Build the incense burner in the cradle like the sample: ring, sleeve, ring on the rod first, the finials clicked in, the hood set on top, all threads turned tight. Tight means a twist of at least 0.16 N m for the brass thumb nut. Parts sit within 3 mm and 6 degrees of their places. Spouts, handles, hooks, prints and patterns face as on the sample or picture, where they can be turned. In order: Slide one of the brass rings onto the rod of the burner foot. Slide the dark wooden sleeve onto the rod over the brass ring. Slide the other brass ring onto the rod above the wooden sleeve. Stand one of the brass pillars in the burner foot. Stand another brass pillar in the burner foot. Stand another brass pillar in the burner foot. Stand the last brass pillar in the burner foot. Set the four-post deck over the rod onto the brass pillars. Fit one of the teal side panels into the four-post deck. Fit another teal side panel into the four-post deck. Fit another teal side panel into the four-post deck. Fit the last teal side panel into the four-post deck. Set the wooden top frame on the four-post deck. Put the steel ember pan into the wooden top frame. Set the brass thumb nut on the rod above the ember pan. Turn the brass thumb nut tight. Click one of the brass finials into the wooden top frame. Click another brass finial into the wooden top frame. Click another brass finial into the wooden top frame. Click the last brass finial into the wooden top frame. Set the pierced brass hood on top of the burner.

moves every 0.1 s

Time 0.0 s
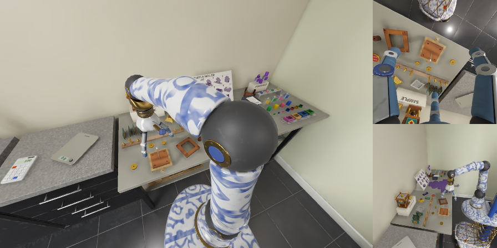C545 R463612336500600501404500472142t500418647i571541647m429541647e518535277

hold
R500497500
R500490500e500491500
R500481500e500482500
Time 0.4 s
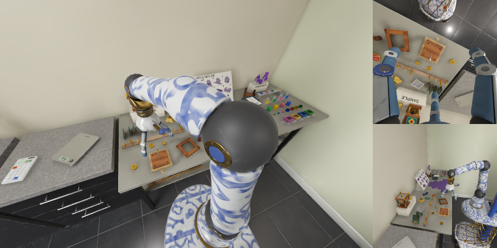C545 R463611336500600501404500472142t500418647i571541647m429541647e518536276

R500475500e500477500
R500474500e500478500
R500476500e500478500
R501482500e500478500
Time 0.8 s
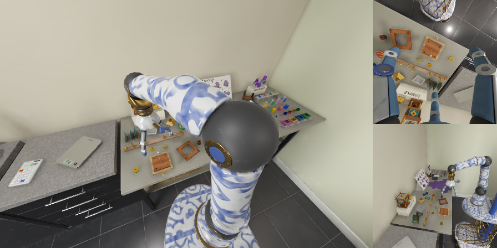C545 R463610336500600501404500472142t500418647i571541647m429541647e518536276

R501490500e499483501
hold
hold
hold
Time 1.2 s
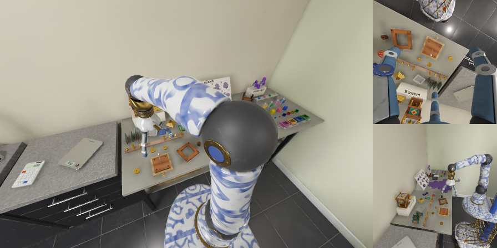C545 R463612336500600501404500472142t500418647i571541647m429541647e518535277

hold
R496507507501503500500t500501500i499500500m501500500
R492517514501507500500t500507500i494497500m506497500
R487530524503515500500t500512500i490494500m510494500
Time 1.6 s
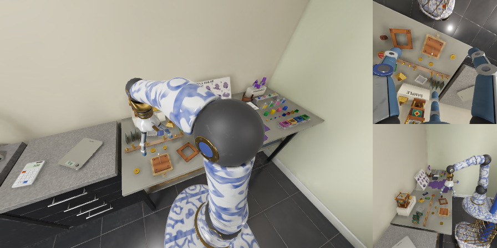C545 R461616340500600502402500479139t500422647i567539647m433539647e515536279

R484537529505523501500t500511500i490494500m510494500
R485536529506530502500t500509499i491495499m509495499
R487531525507533503500t500506500i491495500m509495500
R489526521508535504500t500505500i491494500m509494500
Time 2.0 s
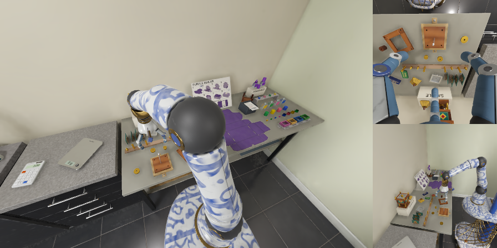C545 R455631351500600510402498521113t500434647i555532647m445532647e505540286

R490523517508535504500t500505500i490494500m510494500
R490521516508534505500t500507500i490494500m510494500
R491521515508534506500t500508500i490494500m510494500
R491521515508534507500t500508500i490494500m510494500
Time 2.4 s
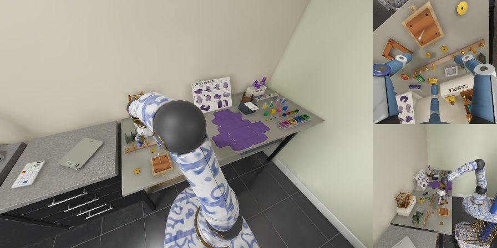C545 R451640359500598520425487565090t500442647i544525647m456525647e497543288

R491521516507533508500t500508500i490494500m510494500e478510499
R491522516507533509500t500508500i490494500m510494500
R492522515508533509500t500509500i489494500m511494500
R492522515508533510500t500510500i489494500m511494500
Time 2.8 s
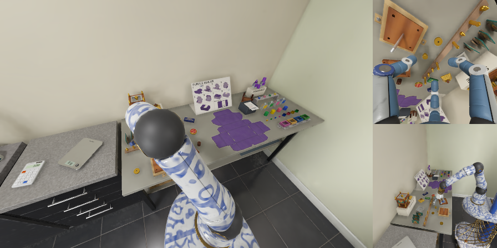C545 R447649365500595530466472590065t500452647i532518647m468518647e488547288

R492524515507533511500t500512500i489494500m511494500
R491527515507532512500t500512500i489494500m511494500
R491530516508531512500t500512500i490494500m510494500
R491538516507528512500t500512500i495497500m505497500
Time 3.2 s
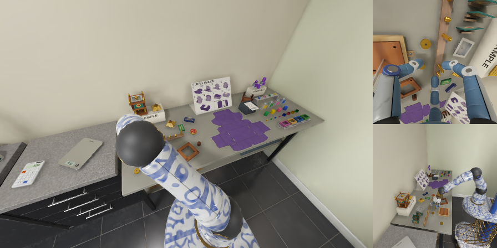C545 R443661372500592540514461591037t500467647i520512647m480512647e476556288

R492544515505523510500t500512500i496498500m504498500
R495538510504514507500t500507500i498499499m502499499
R498527503502507504500t500507497i487493494m513493494
R500513499t500502500i499499500m501499500
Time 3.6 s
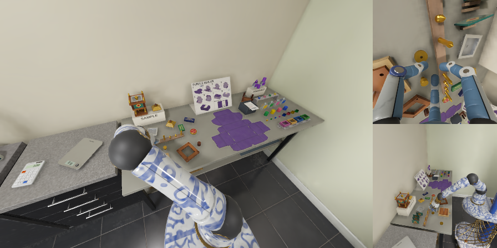C545 R442675376500590543534459585020t500477646i513508645m487508645e467566291

R501506500500501501500t500504499i496498499m504498499
R500502500t500513495i488493493m512493493
Rt500502500i504502501m496502501
R500500500m494503502
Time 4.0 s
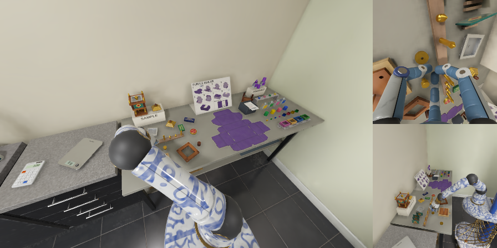C545 R442676376500590543535459585009t500484644i510506643m490505643e466566291

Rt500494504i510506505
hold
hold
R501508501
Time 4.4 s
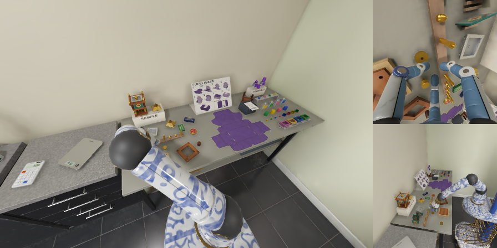C545 R441676376500590543535459585024t500480647i517510647m483510646e466567292

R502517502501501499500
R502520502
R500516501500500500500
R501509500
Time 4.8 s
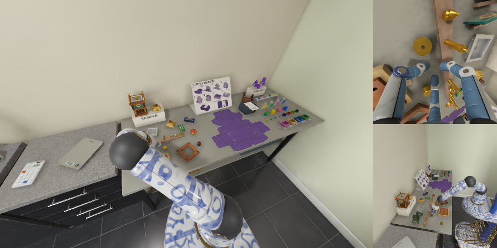C545 R442683377501590544535459584024t500479647i517510647m483510646e464571293

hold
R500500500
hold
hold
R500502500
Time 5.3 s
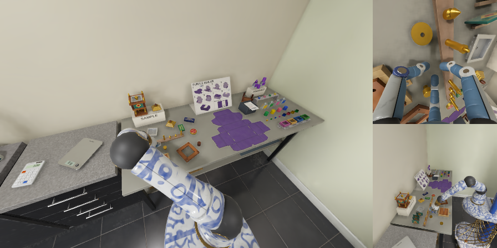C545 R442684377501590544535459584024t500479647i517510647m483510646e464571294

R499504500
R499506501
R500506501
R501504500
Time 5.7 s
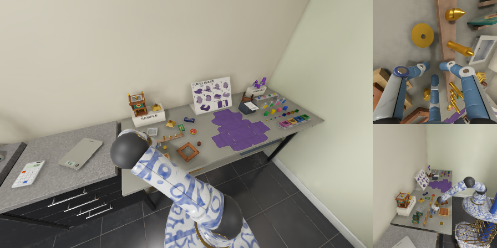C545 R442686377500590544535459584023t500481646i517510647m483510646e463573295

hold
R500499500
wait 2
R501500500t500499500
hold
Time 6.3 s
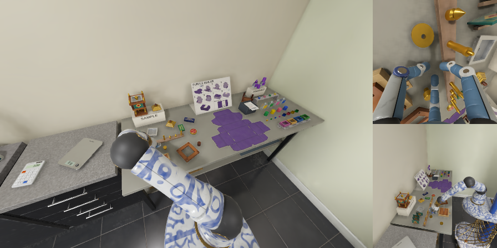C545 R442686377500590544535459584023t500480647i517510647m483510646e463573295

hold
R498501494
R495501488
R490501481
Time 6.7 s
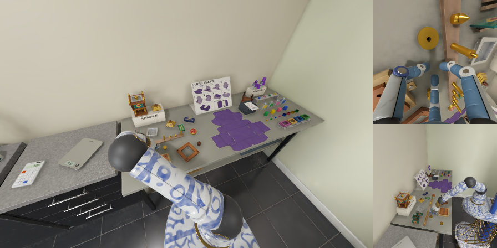C545 R440686374500590544535459584023t500481646i517510647m483510646e462573293

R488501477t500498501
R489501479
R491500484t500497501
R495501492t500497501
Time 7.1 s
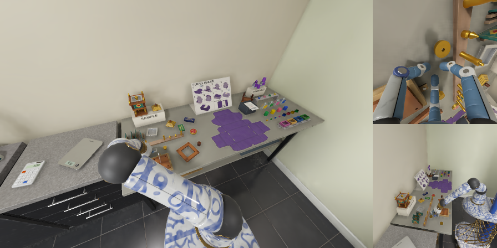C545 R436686366500590544535459584023t500481646i517510647m483510646e460572286

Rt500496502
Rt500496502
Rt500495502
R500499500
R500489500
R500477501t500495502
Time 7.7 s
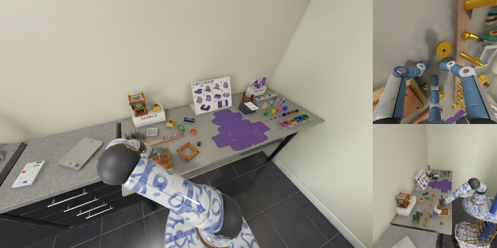C545 R436685365500590544535459584025t500478647i517510647m483510646e461571285

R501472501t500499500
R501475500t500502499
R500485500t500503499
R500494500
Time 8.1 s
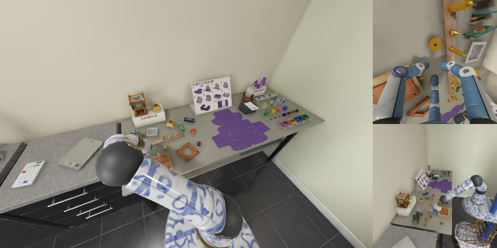C545 R436675366500590544535459584025t500479647i517510647m483510646e464566282

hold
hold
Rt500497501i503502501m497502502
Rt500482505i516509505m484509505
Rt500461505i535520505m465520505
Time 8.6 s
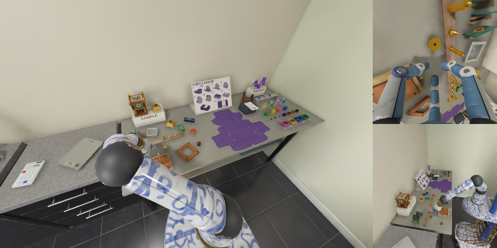C545 R436675366500590544535459584032t500475648i521512648m479512648e464566282

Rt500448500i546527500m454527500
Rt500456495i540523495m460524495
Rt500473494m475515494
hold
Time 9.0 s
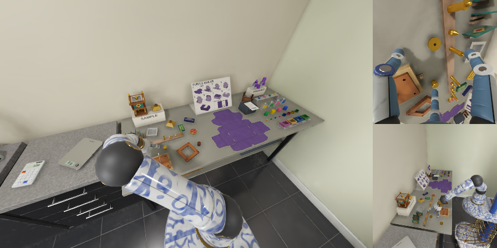C545 R436675366500590544535459584139t500422648i566539648m433539648e464566282

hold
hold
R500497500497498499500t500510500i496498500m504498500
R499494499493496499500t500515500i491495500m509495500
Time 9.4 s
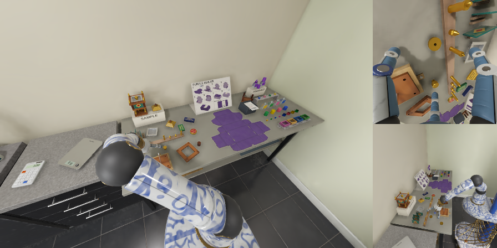C545 R436675366501591542534460585142t500420647i569540647m430541647e464566283

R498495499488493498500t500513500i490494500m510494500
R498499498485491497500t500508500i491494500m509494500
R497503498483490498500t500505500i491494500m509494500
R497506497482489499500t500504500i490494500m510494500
